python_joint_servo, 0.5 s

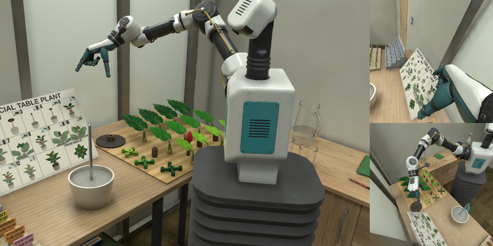R joints -29 129 80 8 35 132, 580 -375 366, 10 37 -92, 98 13 16, 72, tips 15 -12 123, 15 106 124, 6 44 75, -10 40 66, -22 39 60. Torso joints 334. Base. Camera 154 1092 823, 4 -92 -40, -100 -7 6
arm.servo_j([-0.500, 2.257, 1.390, 0.136, 0.617, 2.302])
arm.gripper.move(0.072)
arm.move_thumb(0.015, -0.012, 0.123)
arm.move_index(0.015, 0.106, 0.124)
arm.move_middle(0.006, 0.044, 0.075)
arm.move_ring(-0.010, 0.040, 0.066)
arm.move_little(-0.022, 0.039, 0.060)
torso.move(0.334)
base.move(0.000, 0.000, 0.000)

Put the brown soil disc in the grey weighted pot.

arm.servo_j([-0.422, 2.228, 1.409, 0.060, 0.627, 2.357])
arm.move_index(0.016, 0.106, 0.124)
arm.move_ring(-0.010, 0.041, 0.067)
arm.move_little(-0.021, 0.040, 0.061)
torso.move(0.285)
